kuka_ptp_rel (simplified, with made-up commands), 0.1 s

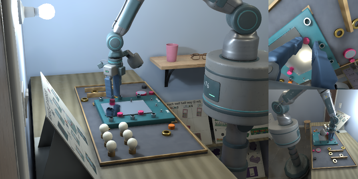R joints 16 53 101 -4 27 -141, 557 -159 70, -2 -3 -100, -77 -63 4, 32. Torso joints 356. Base. Camera 948 1399 663, -28 -90 -34, -96 29 1

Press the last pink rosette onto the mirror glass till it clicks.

PTP_REL {A1 1.06, A2 -1.09, A3 1.96, A4 0.19, A5 -0.70, A6 6.75}
